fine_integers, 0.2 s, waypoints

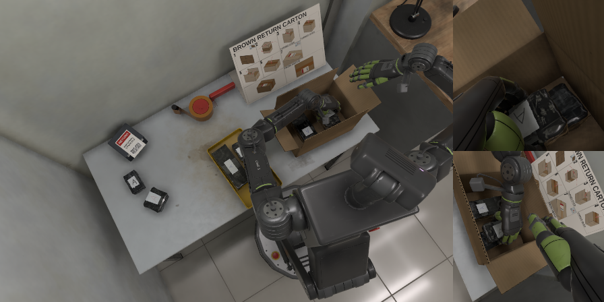R 365 -307 329, -20 -20 -96, 69 66 -29, 30, tips 55 104 74, 27 143 96, 5 153 101, -17 145 97, -40 123 85. L 409 -185 69, -14 -2 -99, -15 99 0, 60, tips 15 -9 124, 21 -84 125, 4 -84 126, -12 -83 122, -28 -89 109. Base. Camera -25 319 1482, 29 -3 -96, -31 -95 -6
36528,-30678,32916,-11825,-27665,4078,2953,5527,10366,7439,2652,14327,9646,458,15311,10142,-1749,14457,9703,-3989,12256,8543,40936,-18539,6886,2193,-29874,88,5993,1462,-886,12443,2099,-8404,12521,402,-8356,12568,-1236,-8318,12182,-2760,-8873,10937,0,0,0

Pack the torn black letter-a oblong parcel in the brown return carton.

36522,-30691,32914,-11833,-27675,4077,2991,5522,10364,7443,2641,14313,9662,448,15315,10135,-1826,14501,9676,-3995,12329,8474,40882,-18586,6938,2320,-29855,79,4504,1562,-3786,11943,2099,-6904,12421,402,-7356,12368,-1236,-7918,12181,-2755,-8868,10972,7,6,0
